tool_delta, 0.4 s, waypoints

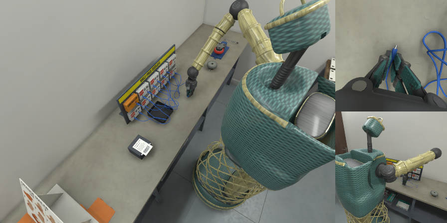R 149 1080 978, -3 100 -3, -74 0 67, 10. Base. Camera 1912, -3 81 59, 100 4 0

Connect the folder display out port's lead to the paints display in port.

R505502360498500548490 B500500500
